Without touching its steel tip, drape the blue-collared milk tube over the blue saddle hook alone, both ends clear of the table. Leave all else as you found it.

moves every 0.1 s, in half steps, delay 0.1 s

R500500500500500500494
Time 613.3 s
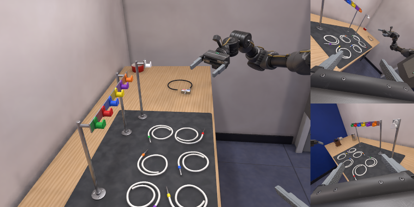C529 R542598486428525436433496574110e635616557 L543608329475522594588466532110e623612251

R498508487501498499500
R498520468504494496483
R496536441508488494500
R494548419510484493489
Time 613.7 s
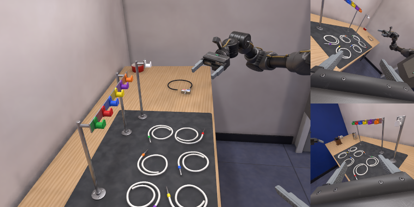C529 R542600482430528434431496572093e633617556 L543608329475522594588466532110e623612251

R491558408511482491500
R493558407513482490489
R493558407513482490500
R494558405513482490490
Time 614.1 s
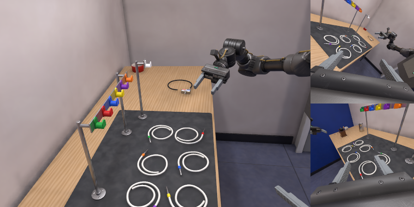C529 R541611463440537429422495563071e619621549 L543609329475522594588466532110e623612251

R494558405513480490500
R494556408513480490489
R494558408513482490500
R496558407513482490489
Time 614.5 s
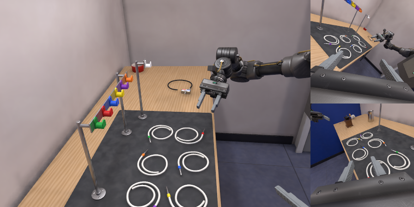C529 R540623444453547425414496551050e604624538 L543609329475522594588466532110e623612251

R494558408513482490500
R494558408513482490491
R496554412511482491500e448500433
R496548418510484493496e454488444
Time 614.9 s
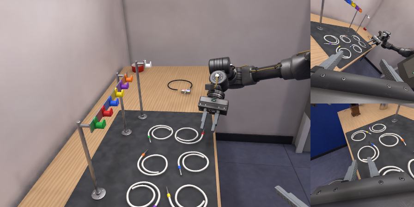C529 R539635426467557425408498539030e592626524 L543609329475522594588466532110e623612251

R496540435508488494500
R498530453507490496500
R500518472504494496500
R498506490
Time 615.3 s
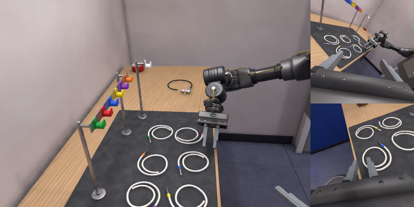C529 R538643414475562425405500531026e584624513 L543609329475522594588466532110e623612251

hold
hold
R500500500
R500502497
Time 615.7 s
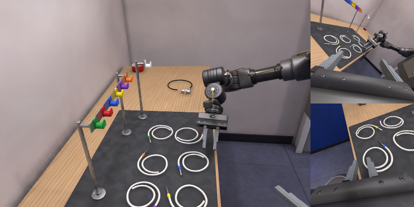C529 R538643412476563426405500531026e583624511 L543609329475522594588466532110e623612251

R498510493
R496520487
R494530480
R494536475501498501500
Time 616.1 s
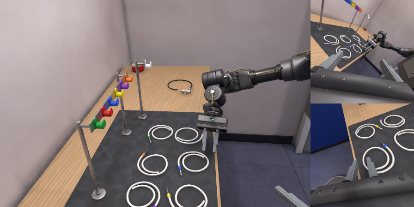C529 R537646411476563426405500531026e583625510 L543609329475522594588466532110e623612251

R494538477
R495536482
R497528489
R498520493
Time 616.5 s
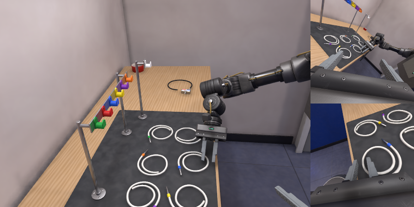C529 R536654406477563426405500530026e583630506 L543609329475522594588466532110e623612251

hold
R499508499
hold
hold
R499508499500502500474
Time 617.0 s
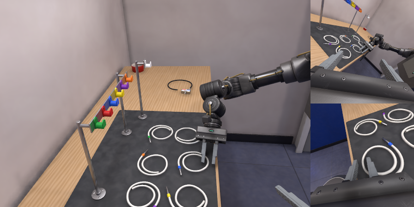C529 R536655406477562425405500530026e583631506 L543608329475522594588466532110e623612251

hold
hold
hold
hold
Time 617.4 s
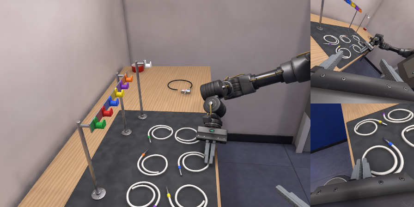C529 R536655406476562425405500530005e584631506 L543608329475522594589466532110e623612251

hold
R494502500
R486484500501502504500
R475458503503504508500
R465426508503504511500
R459408511503506514500
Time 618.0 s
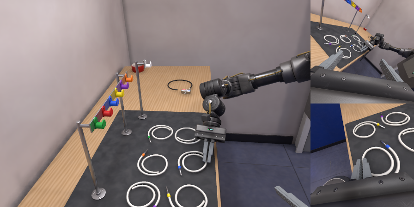C529 R534651406474562426405497531005e582629506 L543609329475522594588466532110e623612251

R456398511502506516500
R456400511502506516500
R455400509502506516500
R455400509502506516500
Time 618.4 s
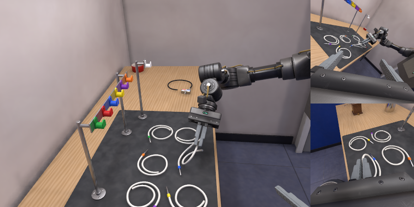C529 R526635408466561428407488534005e577616505 L543609329475522594588466532110e623612251

R455402509503508517500
R451402511503508517500
R444406509502508518500
R435410507503508520500
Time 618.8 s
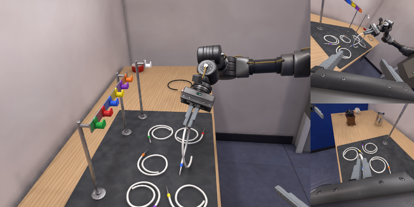C529 R516612410455557431411476539005e573602504 L543609329475522594588466532110e623612251

R425418503502510521500e487450473
R418422501503510523500e484454468
R415426501503510523500
R417428503503510523500
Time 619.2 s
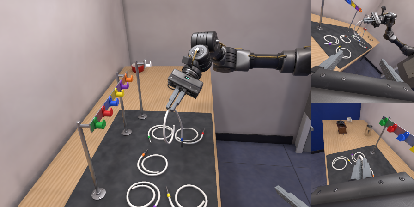C529 R501595410443551435418464543005e570590499 L543609329475522594588466532110e623612251

R424434501502510521500
R429440501502508521500
R445454502503506517500
R462468502503506511500
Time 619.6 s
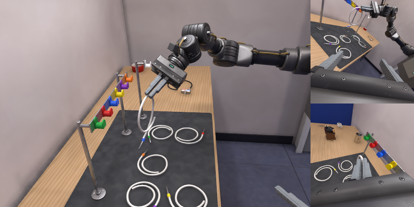C529 R487583410434544439425453547005e569581492 L543609329475522594588466532110e623612251

R479482502500504506500
hold
hold
hold
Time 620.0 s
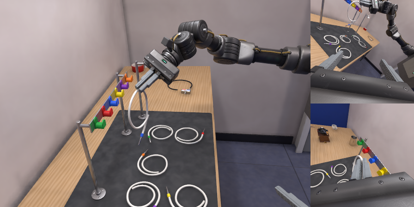C529 R480577410429540442430447548005e568578489 L543609329475522594588466532110e623612251

hold
hold
hold
hold
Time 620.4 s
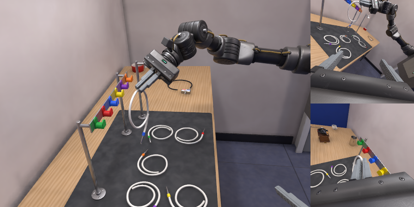C529 R480577411429540442430447548005e568578489 L543609329475522594588466532110e623612251

hold
hold
hold
hold
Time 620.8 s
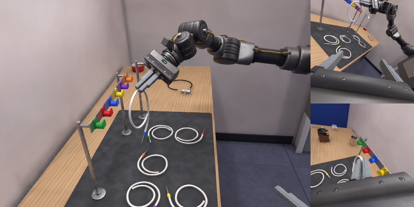C529 R480577411429540442430447548005e568578489 L543609329475522594588466532110e623612251

hold
hold
hold
R486502500
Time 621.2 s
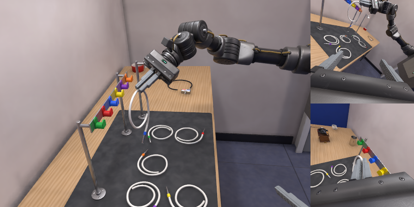C529 R480577411429540442430447548005e568578489 L543609329475522594588466532110e623612251

R469504498500502500500
R449506498
R439506500
R434508505500502500500
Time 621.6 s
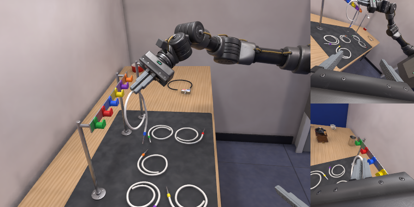C529 R474578410429540442430448549005e568576485 L543609329475522594588466532110e623612251

R439510511
R461512515
R483516514
R497518514
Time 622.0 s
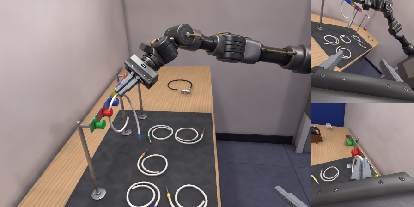C529 R463580411429540442430448549005e568570473 L543609329475522594588466532110e623612251

R500516511
R501508504
R501502501
hold
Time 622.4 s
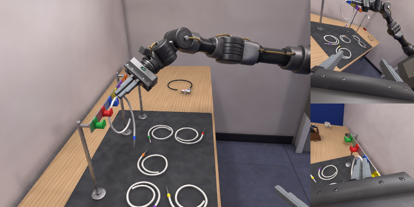C529 R462583414429540443431448549005e567573475 L543609329475522594588466532110e623612251

hold
hold
hold
R500500500
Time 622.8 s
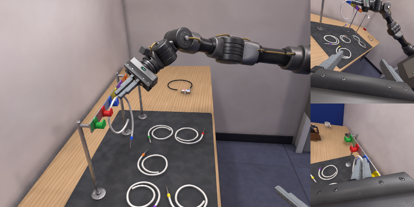C529 R463583414429540443431448549005e567573475 L543609329475522594588466532110e623612251

hold
R500500500500500500510
R500500500500500500508
hold
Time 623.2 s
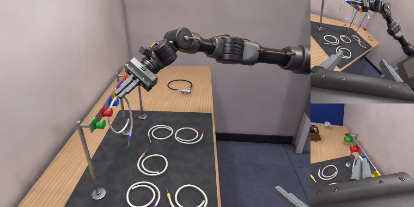C529 R462583414429540443431448549005e567573475 L543609329475522594588466532110e623612251

hold
R506494503
R516480507
R533468509500502500527
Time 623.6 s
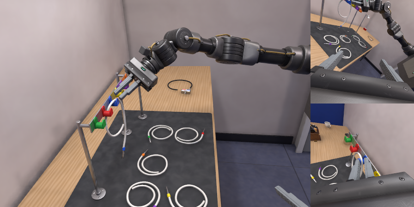C529 R463583413429540443431448549013e567573475 L543609329475522594588466532110e623612251

R558464506
R579466502500500500540
R590470498500498500540e510526562
R589472494500498500540e509518548
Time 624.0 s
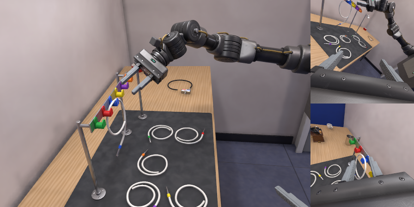C529 R473576415428540443431448550046e568574487 L543609329475522594588466532110e623612251

R582478493500500500537
R573478493500500500535
R557484496
R540488497
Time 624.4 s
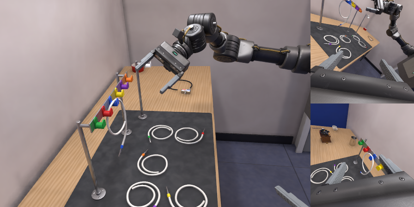C529 R490572414428540443432447550104e570577495 L543609329475522594588466532110e623612251

R520496500
hold
R500500500
hold
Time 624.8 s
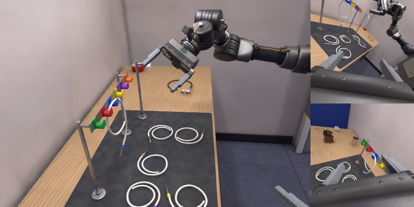C529 R495570414428540443431447550110e571576497 L543609329475522594588466532110e623612251

hold
hold
hold
hold
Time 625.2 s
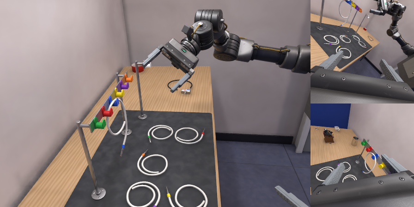C529 R495570414428540443431447550110e571576497 L543609329475522594588466532110e623612251

hold
hold
hold
hold
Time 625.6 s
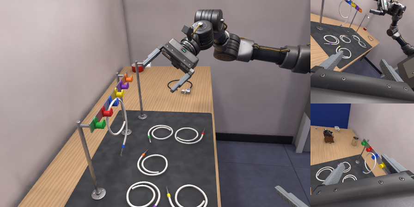C529 R495570414428540443431447550110e571576497 L543609329475522594588466532110e623612251

hold
hold
hold
hold
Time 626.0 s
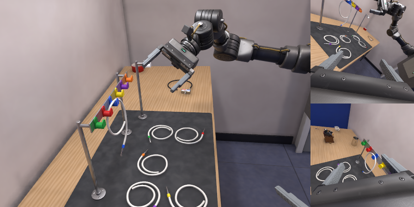C529 R495570414428540443431447550110e571576497 L543609329475522594588466532110e623612251

done
